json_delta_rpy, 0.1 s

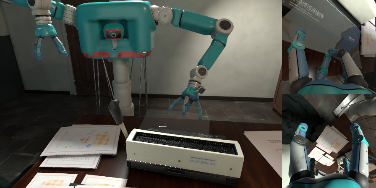R 390 -201 1127, 0 0 -100, 0 100 0, 126, tips 0 -73 123, 72 0 123, 0 72 123, -72 0 123. L 340 395 844, 59 -31 -75, 68 -31 67, 0, tips 0 8 124, 76 0 122, 0 0 125, -75 0 122. Camera 1138 340 1252, -92 -17 -36, -17 98 -3

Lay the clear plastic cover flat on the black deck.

{"left": {"position": {"x": 1.2, "y": 3.3, "z": -0.4}, "rotation": {"roll": 0.0, "pitch": 0.1, "yaw": 0.9}}}
